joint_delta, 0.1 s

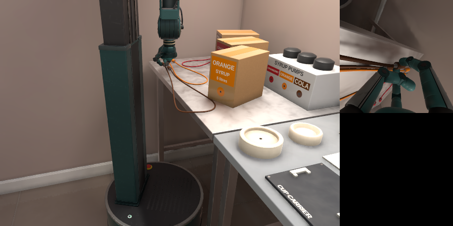R joints -100 -7 98 -1 -93 -18, -4 328 856, -28 55 -79, -37 70 62, 25, tips 0 30 106, 14 8 151, -14 8 151. Torso joints 822. Base. Camera 262 -1083 1290, -15 88 -45, 99 16 0

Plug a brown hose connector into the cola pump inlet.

R575475607491434408485i480489487m520489487 B500500500
